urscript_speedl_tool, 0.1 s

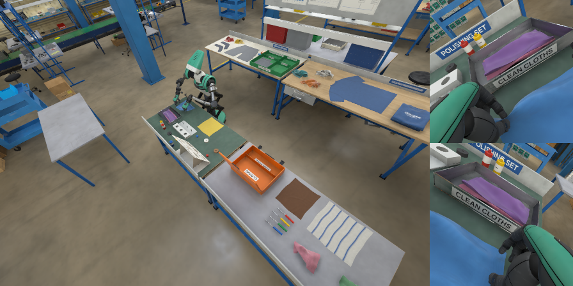R -728 1619 2076, 11 98 -14, -72 -2 -70, 22, tips 15 21 124, 15 73 126, 6 43 74, -10 40 65, -22 39 59. L -602 1608 1931, -11 98 13, 78 1 63, 0, tips 15 -39 124, 16 -54 124, 6 -45 62, -10 -43 56, -22 -42 51. Base. Camera 1656, -9 78 62, 99 12 0

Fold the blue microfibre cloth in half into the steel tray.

speedl(in_tool([0.000, 0.009, 0.024, 0.00, 0.00, 0.04]), a=5) # right
rq_move(194) # right
set_thumb([0.000, 0.000, 0.000]) # right
set_index([0.000, 0.000, 0.000]) # right
set_middle([0.000, 0.000, 0.000]) # right
set_ring([0.000, 0.000, 0.000]) # right
set_little([0.000, 0.000, 0.000]) # right
speedl(in_tool([0.000, 0.000, 0.000, 0.00, 0.00, 0.00]), a=5) # left
rq_move(255) # left
set_thumb([0.000, 0.000, 0.000]) # left
set_index([0.000, 0.000, 0.000]) # left
set_middle([0.000, 0.000, 0.000]) # left
set_ring([0.000, 0.000, 0.000]) # left
set_little([0.000, 0.000, 0.000]) # left
set_base([0.000, 0.000, 0.00])
